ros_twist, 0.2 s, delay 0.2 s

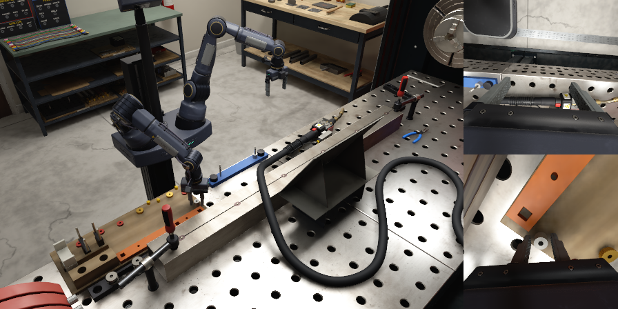R 498 -153 881, 0 0 -100, -70 -71 0, 36. L 278 530 1099, 0 0 -100, 0 100 0, 110. Base. Camera 1516 -765 1988, -63 50 -59, 64 77 -2

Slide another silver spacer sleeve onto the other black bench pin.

right_twist: {linear: {x: 0.000, y: 0.000, z: 0.000}, angular: {x: 0.00, y: 0.00, z: 0.00}}
right_gripper: {position: 0.000}
left_twist: {linear: {x: 0.000, y: 0.000, z: 0.000}, angular: {x: 0.00, y: 0.00, z: 0.00}}
left_gripper: {position: 0.110}
cmd_vel: {linear: {x: 0.000, y: 0.000}, angular: {z: 0.00}}
